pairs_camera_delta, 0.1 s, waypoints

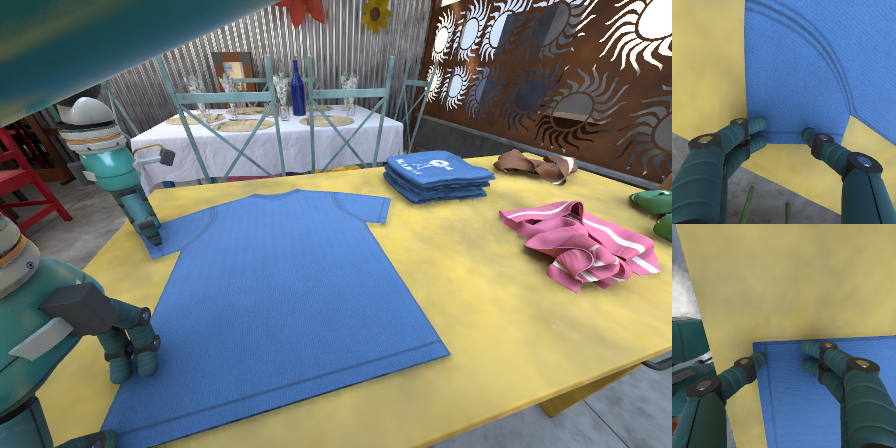R -191 154 195, -1 82 57, -25 -55 79, 37, tips 0 -28 146, 12 27 147, -12 27 147. L -333 12 402, 0 82 57, 71 40 -58, 37, tips 0 28 145, 12 -26 147, -12 -26 146. Base. Head 0 35. Camera 1057, 0 -82 -57

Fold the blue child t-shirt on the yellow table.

R: position x=+0 y=+2 z=+1 rotation rx=+0.0 ry=+0.0 rz=+0.1 grip=-1 thumb thumb_x=+0 thumb_y=+0 thumb_z=+0 index index_x=+0 index_y=+0 index_z=+0 middle middle_x=+0 middle_y=+0 middle_z=+0 | L: position x=+0 y=+5 z=+4 rotation rx=-0.6 ry=+0.2 rz=-0.2 grip=+4 thumb thumb_x=+0 thumb_y=+1 thumb_z=+0 index index_x=+0 index_y=-2 index_z=+1 middle middle_x=+0 middle_y=-2 middle_z=+1 | base forward=+0 left=+0 turn_left=+0.0 | head pan=-0.3 tilt=-0.3
